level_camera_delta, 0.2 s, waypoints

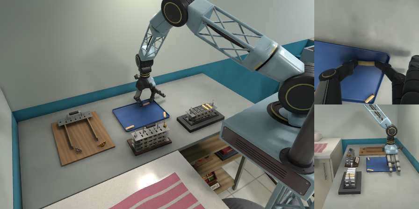R -64 742 1140, 1 100 0, 79 -1 61, 47, tips 0 -37 176, 30 122 159, 0 34 179, -30 123 158. Base. Camera 1590, 1 56 83, 100 -1 0

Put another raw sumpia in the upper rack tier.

R500497500500500500497t500501499i500501499m500499499r500499501 B500500500
